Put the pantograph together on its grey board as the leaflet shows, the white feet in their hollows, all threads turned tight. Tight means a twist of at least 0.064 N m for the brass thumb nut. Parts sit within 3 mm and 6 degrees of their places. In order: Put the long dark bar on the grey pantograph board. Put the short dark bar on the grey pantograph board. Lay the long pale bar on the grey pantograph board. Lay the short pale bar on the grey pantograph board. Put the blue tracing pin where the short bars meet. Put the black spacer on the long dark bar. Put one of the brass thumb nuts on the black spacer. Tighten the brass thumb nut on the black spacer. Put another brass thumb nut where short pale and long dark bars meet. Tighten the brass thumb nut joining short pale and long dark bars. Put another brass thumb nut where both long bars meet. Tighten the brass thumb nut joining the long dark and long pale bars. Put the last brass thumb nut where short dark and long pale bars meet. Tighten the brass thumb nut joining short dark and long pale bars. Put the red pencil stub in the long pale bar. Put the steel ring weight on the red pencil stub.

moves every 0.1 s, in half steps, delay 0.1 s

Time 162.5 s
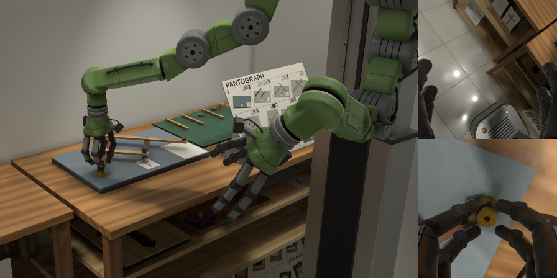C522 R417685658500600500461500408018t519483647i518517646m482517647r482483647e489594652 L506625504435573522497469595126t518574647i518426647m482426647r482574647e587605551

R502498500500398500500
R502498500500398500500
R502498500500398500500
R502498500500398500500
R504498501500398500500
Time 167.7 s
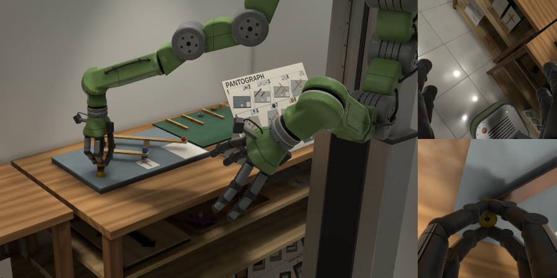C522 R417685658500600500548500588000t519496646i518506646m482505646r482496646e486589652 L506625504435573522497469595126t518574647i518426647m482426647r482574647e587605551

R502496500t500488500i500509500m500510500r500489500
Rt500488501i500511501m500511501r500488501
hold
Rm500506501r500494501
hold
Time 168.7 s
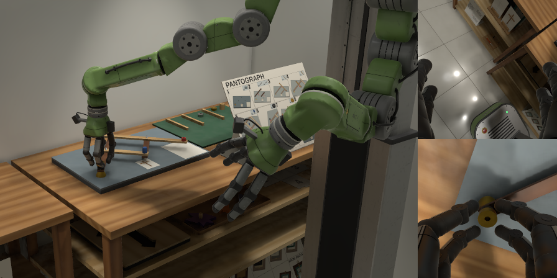C522 R417685658500600500532500595017t519483647i518517647m482517647r482483647e487589652 L506625504435573522497469595126t518574647i518426647m482426647r482574647e587605551

R504500501500400500500
R502498500500398500500
R504498499500398500500
R504498499500398500500
R502498500500400500500
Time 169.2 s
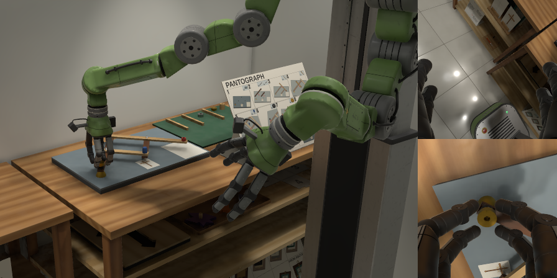C522 R417685658500600500442500581018t519483647i518517647m482517647r482483647e488591652 L506625504435573522497469595126t518574647i518426647m482426647r482574647e587605551

R502498500500398500500
R502498500500398500500
R502498500500398500500
R502498500500398500500
R504498501500398500500
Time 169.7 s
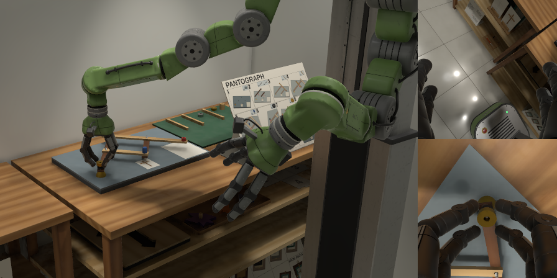C522 R417685658500600500400500499018t519483647i518517647m482517647r482483647e489594652 L506625504435573522497469595126t518574647i518426647m482426647r482574647e587605551

R502498502500398500500
R502498500500400500500
R502498500500398500500
R502498500500398500500
R502498500500398500500
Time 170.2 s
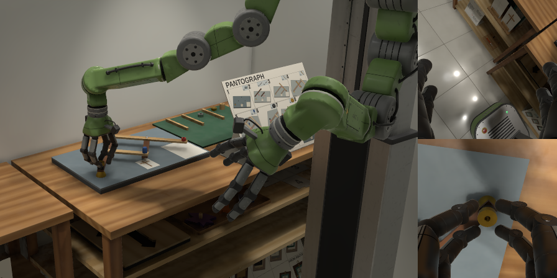C522 R417685658500600500444500417018t519483647i518517647m482517647r482483647e489596652 L506625504435573522497469595126t518574647i518426647m482426647r482574647e587605551

R502496500500398502500
R504498499500398500500
R502498500500398500500
R500498500500398500500
R502498502500398500500
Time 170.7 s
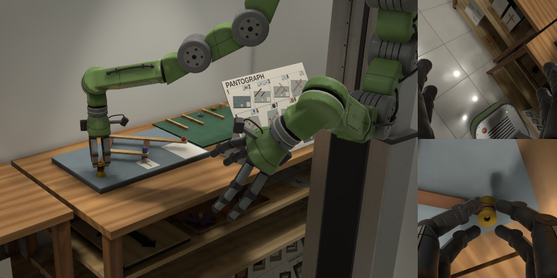C522 R417685658500600500537500407018t519483647i518517647m482517647r482483647e490598652 L506625504435573522497469595126t518574647i518426647m482426647r482574647e587605551

R502498502500398502500
R504498499500404502500
R504498499500420500500
R502498500500442500500
R502498500500470500500
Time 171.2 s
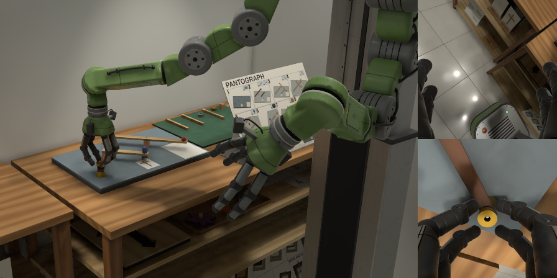C522 R417685658500600500594500467018t519483647i518517647m482517647r482483647e491599652 L506625504435573522497469595126t518574647i518426647m482426647r482574647e587605551

R502498500500490500500
hold
hold
R504500499
Rt500504500i500497500m500497500r500503500
R502500500t500506500i500495500m500495500r500505500
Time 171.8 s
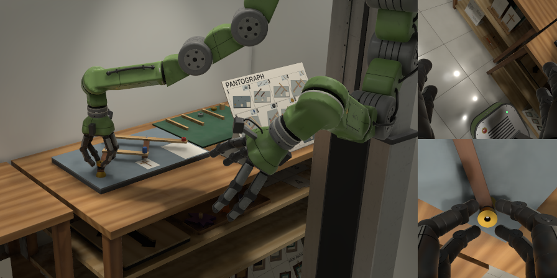C522 R417685658500600500597500475018t519483647i518517647m482517647r482483647e491599652 L506625504435573522497469595126t518574647i518426647m482426647r482574647e587605551

Rt500506500i500495500r500505500
Rt500506500i500495500m500495500r500505500
Rt500506500i500494500m500495500r500505500
Rt500506500m500495500r500505500
R504498501500504500500i500494500m500495500r500505500
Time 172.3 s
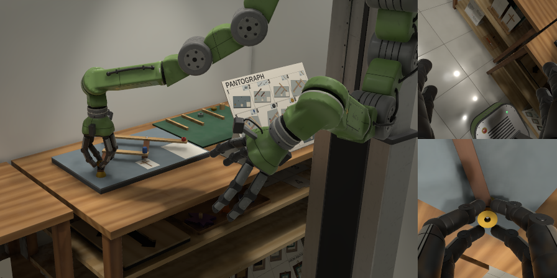C522 R417686658500600500597500475003t519492647i518511647m482511647r482489647e490599652 L506625504435573522497469595126t518574647i518426647m482426647r482574647e587605551

R504498501500524500500i500495500m500495500r500505500
R502498500500548500500t500509496i500488495m500490495r500511495
R502498500500574500500t500514493i500482490m500483491r500517491
R502498500500596500500t500516492i500479488m500479489r500520489
R502498500500608500500t500522487i500470481m500471482r500528482
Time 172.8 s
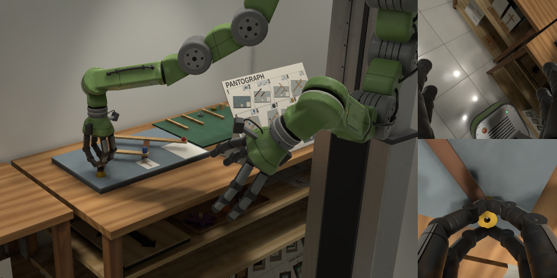C522 R417686658500600500583500444000t519495647i518506647m482506646r482495646e490599652 L506625504435573522497469595126t518574647i518426647m482426647r482574647e587605551

R502496500500608502500t500524486i500468479m500469480r500531480
R502496500500608500500t500526484i500465476m500466477r500533477
R502496500500610500500r500533477
R502496502500608500500
R502496500500610500500t499524484m500467477
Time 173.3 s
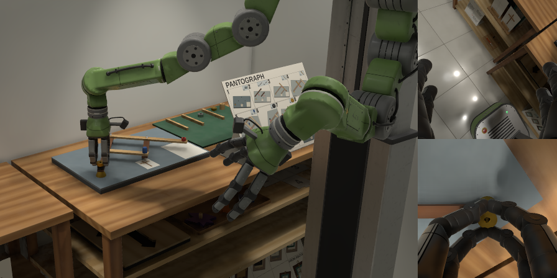C522 R417686658500600500495500400000t519496647i518506646m482505646r482495646e490597652 L506625504435573522497469595126t518574647i518426647m482426647r482574647e587605551

R502496500500610500500
R502496500500608500500t499525484
R502496500500608500500
R502496500500608502500
R502496500500608502500
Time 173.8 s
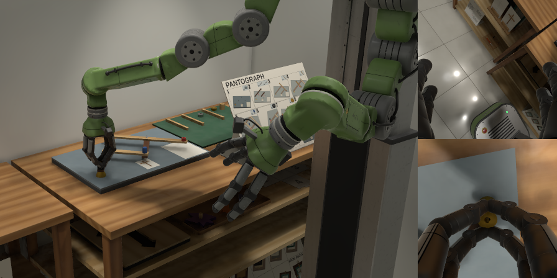C522 R417686658500600500411500454000t518497646i518506646m482505646r482495646e488594652 L506625504435573522497469595126t518574647i518426647m482426647r482574647e587605551

R504496499500610500500
R502496500500610500500e496492501
R502496500500608500500e500502500
R502496500500608500500e502506500
R502496502500608502500
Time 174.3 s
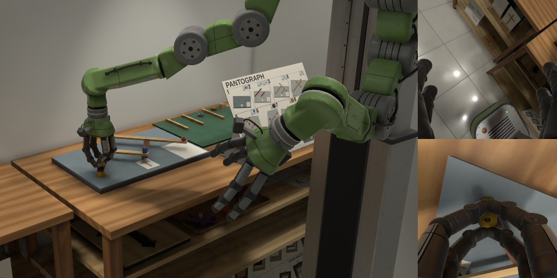C522 R417686658500600500415500552000t518497646i518506646m482505646r482495646e488592652 L506625504435573522497469595126t518574647i518426647m482426647r482574647e587606551

R504496499500608502500
R504496499500610500500
R502498500500610500500
R502496502500606500500
R502496500500586502500
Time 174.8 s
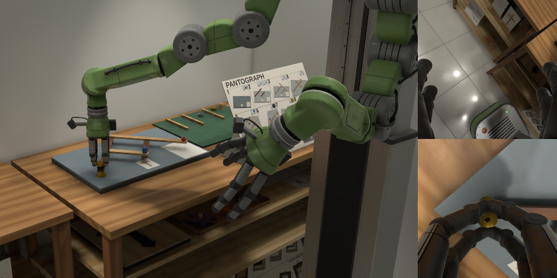C522 R417686658500600500501500600000t518496646i518506646m482505646r482495646e487590652 L506625504435573522497469595126t518574647i518426647m482426647r482574647e587606550

R502498500500562502500t500524484
R504498499500532500500t500513491i500478486m500478486r500521486
R502498500500510500500t500494498i500502497m500502498r500497498
R502498500t500481500i500519500m500519501r500480501
Rt500480501i500522502m500521502r500478503
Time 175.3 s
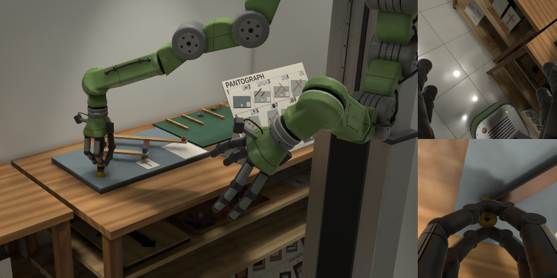C522 R417686658500600500548500588000t519495645i518503644m482504645r482497644e486589652 L506625504435573522497469595126t518574647i518426647m482426647r482574647e587606550

Rt500483502i500524503m500521503r500477504
Rt500493501i500511502m500510501r500489502
Ri500503500m500503500r500497500
Ri500499500
R504498501500494500500
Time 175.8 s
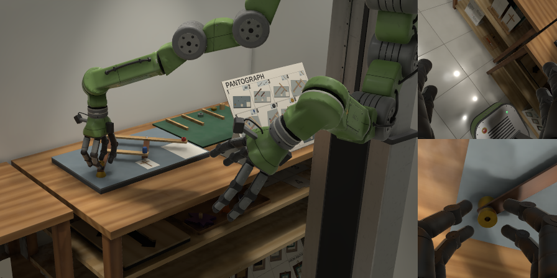C522 R417686658500600500548500588035t519475647i518526647m482526646r482474647e486588652 L506625504435573522497469595126t518574647i518426647m482426647r482574647e587606550

R506498501500486500500
R509498502500476500500
R509496502500468500500
R509496502500466500500
R511498502500464500500
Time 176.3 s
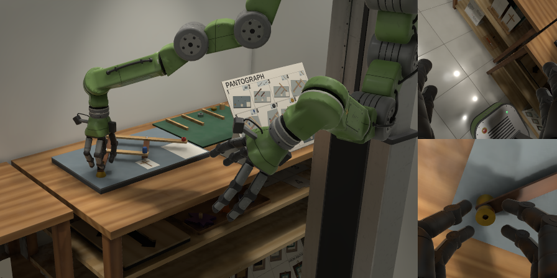C522 R418685658500600500532500595034t519475647i518525646m482525646r482475646e488589652 L506625504435573522497469595126t518574647i518426647m482426647r482574647e587606550

R511500502500462500500
R509498502500462500500
R511498502500464500500
R511498502500464500500
R509498502500468500500
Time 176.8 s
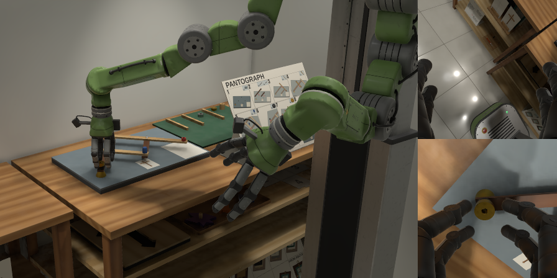C522 R420686659500600500498500600034t519475647i518525646m482525646r482475646e490591652 L506625504435573522497469595126t518574647i518426647m482426647r482574647e587606550

R509498502500472500500
R506498501500480500500
R504498501500488500500
hold
R502498500
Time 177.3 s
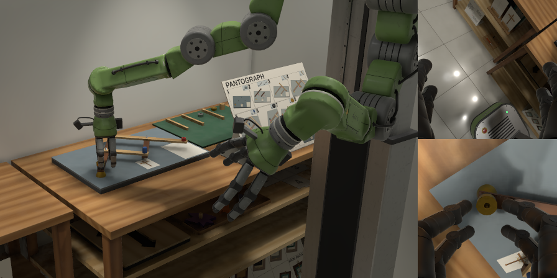C522 R422685659500600500475500597034t519475647i518525646m482525646r482475646e492592652 L506625504435573522497469595126t518574647i518426647m482426647r482574647e587606550

hold
hold
R502500502
R502502502t500503500i500498500m500498500r500503500
Rt500505500i500496500m500496500r500505500e504508499
Rt500505500i500496500m500496500
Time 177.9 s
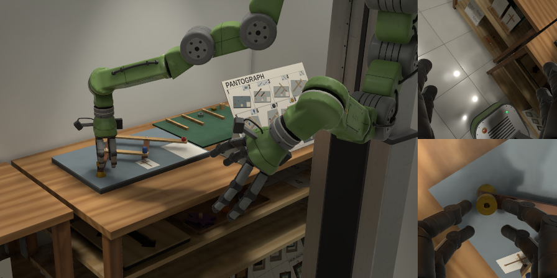C522 R422686659500600500475500597034t519475647i518525646m482525646r482475646e492592652 L506625504435573522497469595126t518574647i518426647m482426647r482574647e587606550

R504498499t500505500i500496500m500496500r500505500
Rt500505500i500496500m500496500r500505500
Rt500505500i500496500m500496500r500505500
Rt500500499i500496500m500496500r500505500
Rt500499499i500501500m500496500r500505500
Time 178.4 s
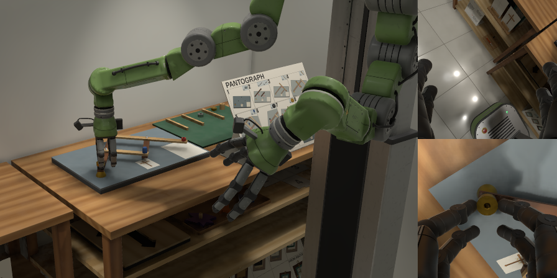C522 R422686659500600500475500597022t519481647i518520647m482519646r482483647e493593652 L506625504435573522497469595126t518574647i518426647m482426647r482574647e587607550

Rm500496500r500505500
Ri500501500m500496500r500505500
Rm500496500r500505500
Rm500496500r500505500
Rm500496500r500505500
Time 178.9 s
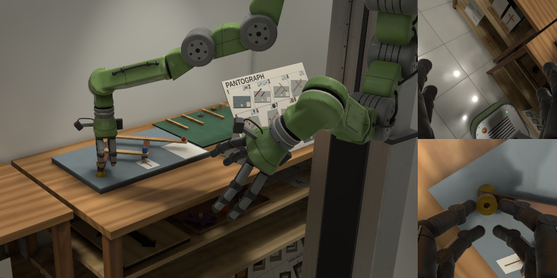C522 R422686659500600500475500597024t519480646i518520647m482514646r482490647e493593652 L506625504435573522497469595126t518574647i518426647m482426647r482574647e587607550

Rm500496500r500505500
Rm500495500
Rm500495500
Rm500495500
Rt500503499i500494498m500495497r500506497
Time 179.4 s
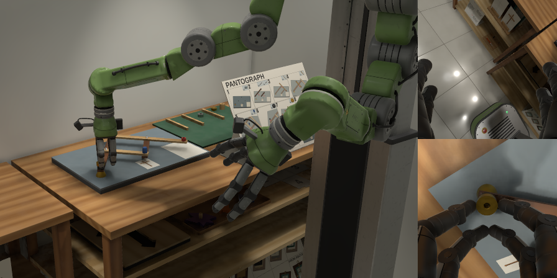C522 R422686659500600500475500597024t519480646i518521647m482508647r482494647e493593652 L506625504435573522497469595126t518574647i518426647m482426647r482574647e587607550

Rt500510497i500485495m500486493r500516492
Rt500516494i500477490m500479487r500524486
Rt500516494i500476490m500477487r500525486
R502498500500508500500t500517493m500477487
R502498498500516500500r500524486
R503498495500526502500
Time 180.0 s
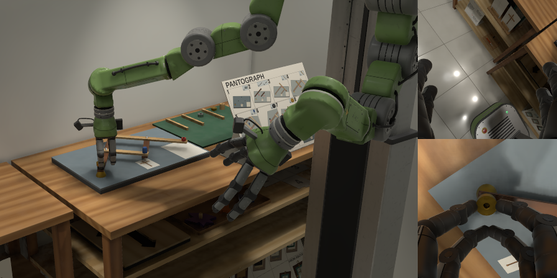C522 R422686659500600500479500598019t518482646i518517646m482507646r482497646e492593652 L506625504435573522497469595126t518574647i518426647m482426647r482574647e587607550

R503498495500534502500
R503498493500536500500
R503498493500536500500
R501498494500538500500
R501498494500538500500
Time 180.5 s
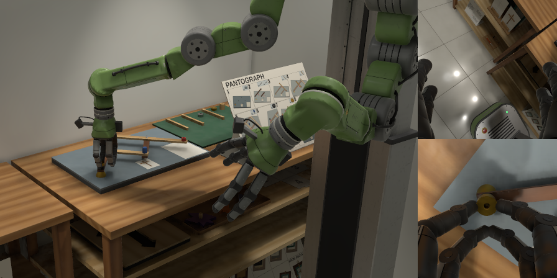C522 R422686658500600500510500599019t518482646i518517646m482507646r482497646e492592651 L506625504435573522497469595126t518574647i518426647m482426647r482574647e587607550

R501498494500536500500
R501498496500536500500
R501498496500534500500
R499498496500528502500
R498498498500516502500
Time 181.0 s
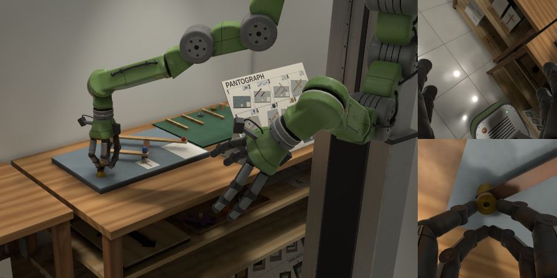C522 R422686656500600500542500591018t518483646i518517646m482507646r482497646e491591651 L506625504435573522497469595126t518574647i518426647m482426647r482574647e587607550

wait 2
Rt501512495i499483493m500482491r500519490
Rt500504498i500494498m500494497r500507497
Rt500499500i500501500m500501500r500499500
Rt500499500i500501500m500501500r500499500
R500498502t500498500i500501500m500501500r500498500
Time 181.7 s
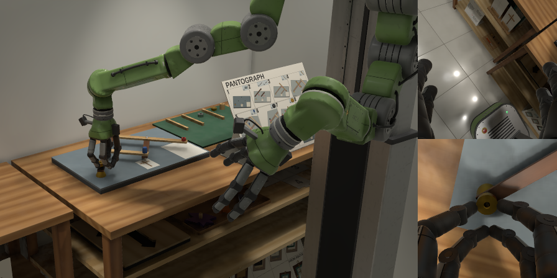C522 R421686656500600500546500589021t517482646i518519646m482508646r482495647e491591651 L506625504435573522497469595126t518574647i518426647m482426647r482574647e587607550

Rt500498500i500501500m500502500r500498500
Rt501494500i500505500m500507500r500493500
Rt501491500i500510500m500515500r500485500
Rt501493500i500508500r500483500
Rt500498500i500503500m500510500
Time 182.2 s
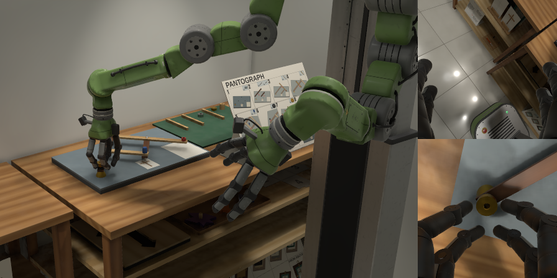C522 R421686656500600500546500589036t518474646i518526646m482518646r482486647e491591651 L506625504435573522497469595126t518574647i518426647m482426647r482574647e587607550

Rt500502500i500498500r500492500
hold
hold
R502488500
R502474502e508500500
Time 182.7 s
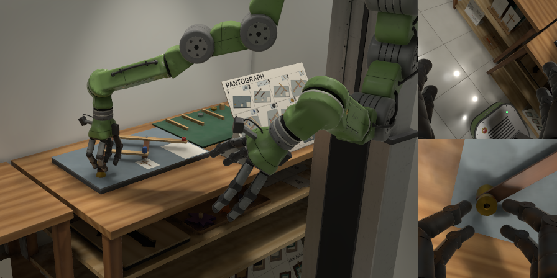C522 R421686656500600500546500589035t518474646i518525646m482524646r482475647e491591651 L506625504435573522497469595126t518574647i518426647m482426647r482574647e587607550

R504454501e514500499
R505440503498498500500e516486501 Le500500500
R511438512498488498500
R521448524497478496500
R531466539495468495500
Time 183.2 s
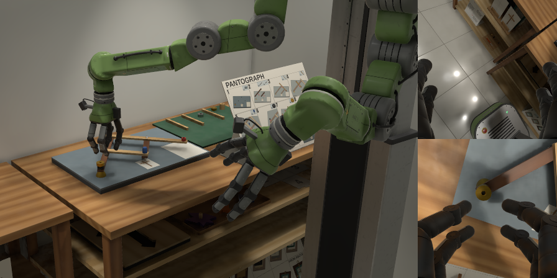C522 R423673658500600499540501592035t518474646i518525646m482525646r482475647e496588651 L506625504435573522497469595126t518574647i518426647m482426647r482574647e587606550

R539482551495458495500
R548490563493446495500
R554492570491440496500
R558494574489436496500
R559494575489436496500
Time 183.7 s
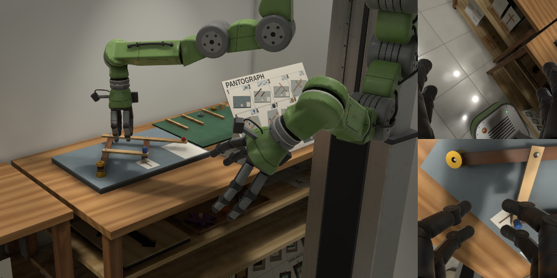C522 R435668674505600494494507600035t518474646i518525646m482525646r482475647e504588657 L506625504435573522497469595126t518574647i518426647m482426647r482574647e587607550

R559494575489436498500
R556494574487434499500
R556494574485436499500
R557492576486436501500
R559494575486436501500
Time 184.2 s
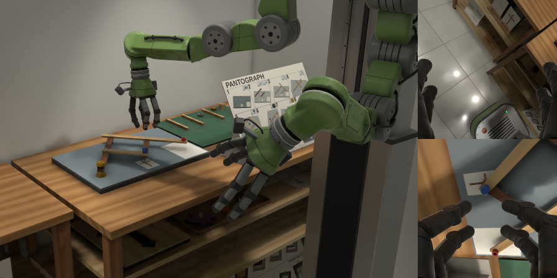C522 R451667694511598486438518577035t518474646i518525646m482525646r482475647e509589665 L506625504435573522497469595126t518574647i518426647m482426647r482574647e587607550

R558494574484436503500
R556494574482436504500
R557492576483436506500e500506541
R559492575483436506500e501508543 Le498504498
R558494574481438506500
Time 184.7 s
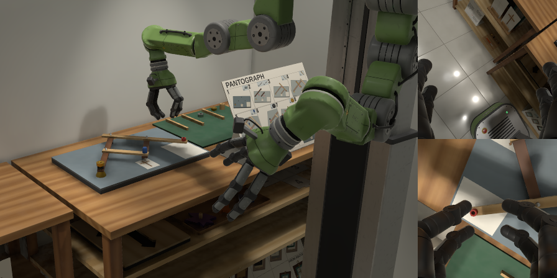C522 R467666715518596479406523524035t518474646i518525646m482525646r482475647e510590675 L506625504435573522497469595126t518574647i518426647m482426647r482574647e587607550

R556492574481438508500
R558494574481438508500
R556494570481442508500
R553492567479446508500
R547494558482450510500
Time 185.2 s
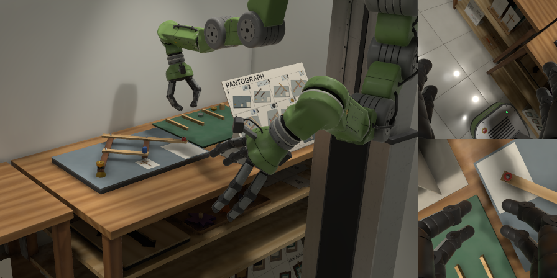C522 R482664734524593472407514465035t518474646i518525646m482525646r482475647e511590689 L506625504435573522497469595126t518574647i518426647m482426647r482574647e587607550

R539494549486458509500
R533494540489468506500
R525496532493474506500
R516498519495482503500
R510498510496490503500
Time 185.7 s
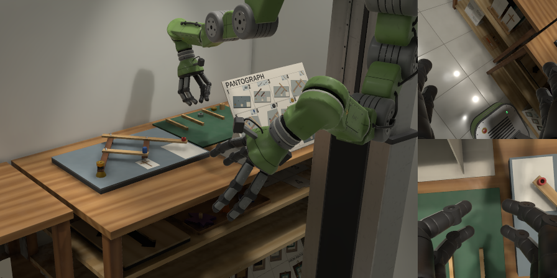C522 R491663746528591469423501436035t518474646i518525646m482525646r482475647e511588700 L506625504435573522497469595126t518574647i518426647m482426647r482574647e587607550

R507498505
hold
hold
hold
R502494500e498498500 L502496500e500492502
R502484500e498488500 L502486500e500482502
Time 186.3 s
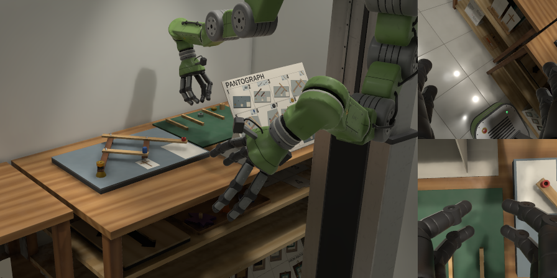C522 R492663747528591468425500434035t518474646i518525646m482525646r482475647e511587701 L506625504435573522497469595126t518574647i518426647m482426647r482574647e587607550

R502476500e498478500 L502476500e500476500
R502478498500500500500e498478500 L504478499e500478500
R502488498
hold
hold
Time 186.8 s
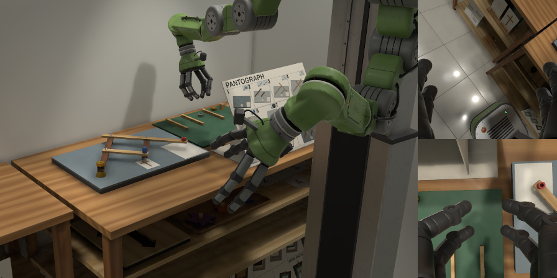C522 R492659747528591468425500434035t518474646i518525646m482525646r482475647e511583701 L506621504435573522497469595126t518574647i518426647m482426647r482574647e587602550

hold
L502498498
B496499500
B486498500
B473496500
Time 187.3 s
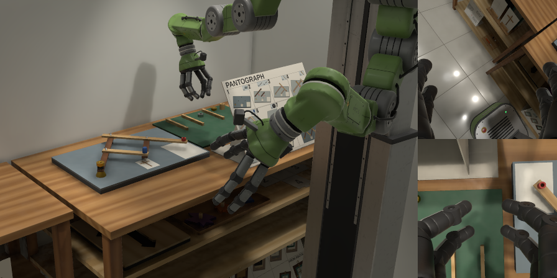C522 R492659747528591469425500434035t518474646i518525646m482525646r482475647e511583702 L506622504435573522497469595126t518574647i518426647m482426647r482574647e587602550

B461494501
B451493501
B444492500
B443491500
B445492501
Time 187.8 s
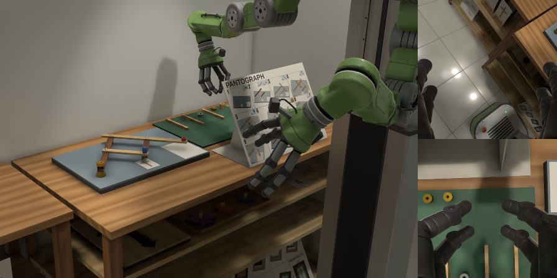C522 R511659765528591468425500434035t518474646i518525646m482525646r482475647e528583717 L526621522435573521497469595126t518574647i518426647m482426647r482574647e604602566

B450493501
B459494500
B471495500
B484497500
hold
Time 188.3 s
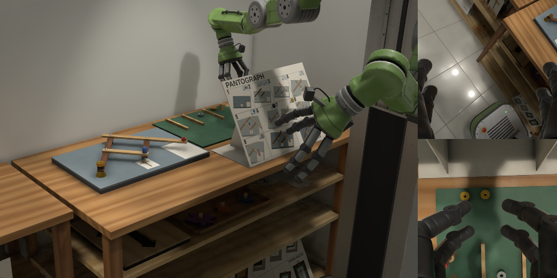C522 R528659781528591468425499433035t518474646i518525646m482525646r482475647e545583734 L543621538435573521497469595126t518574647i518426647m482426647r482574647e622602583

hold
hold
hold
R507498503
hold
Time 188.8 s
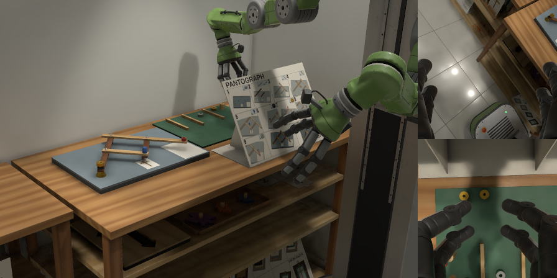C522 R526659780528591469425500433035t518474646i518525646m482525646r482475647e546583735 L541622537435573522496469595126t518574647i518426647m482426647r482574647e623602584

hold
hold
hold
hold
R507504492
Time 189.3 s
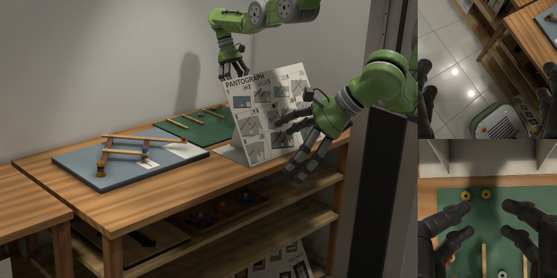C522 R527659781528591468425500433035t518474646i518525646m482525646r482475647e546583735 L542621538435573521496469595126t518574647i518426647m482426647r482574647e623602584

R514510489
R523522481
R531532471
R539544461
R542550459
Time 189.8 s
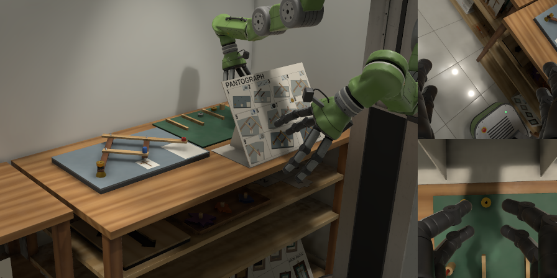C522 R532665776528591469425500433035t518474646i518525646m482525646r482475647e550588731 L542621538435573521496469595126t518574647i518426647m482426647r482574647e623602584

R535552464
R524552477
R514546487
R509538494
R504524499
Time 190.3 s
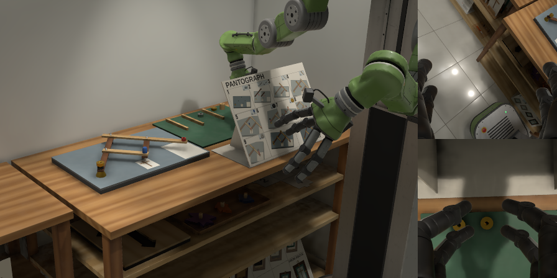C522 R539679768528591468425500433035t518474646i518525646m482525646r482475647e555597724 L542621538435573521496469595126t518574647i518426647m482426647r482574647e623602584

R502514500
R502506498
hold
hold
hold
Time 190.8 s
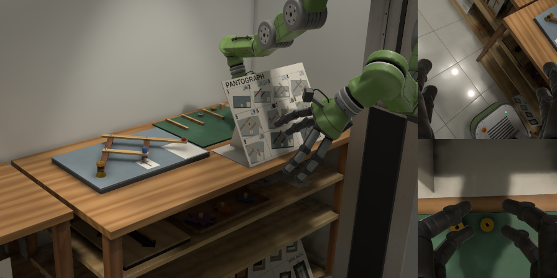C522 R539682768528591468425500433035t518474646i518525646m482525646r482475647e554598724 L542621538435573521496469595126t518574647i518426647m482426647r482574647e623602584

R502506500
R502516500
R502528502
R504536501502500500500
R502534502
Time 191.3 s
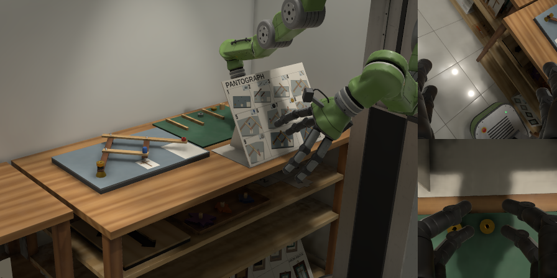C522 R539687769528591468425500433035t518474646i518525646m482525646r482475647e554598726 L542621538435573521497469595126t518574647i518426647m482426647r482574647e623602584

R502530500
R502526500
R502524498
R502516500
R502510500t500502500i500498500m500498500r500503500
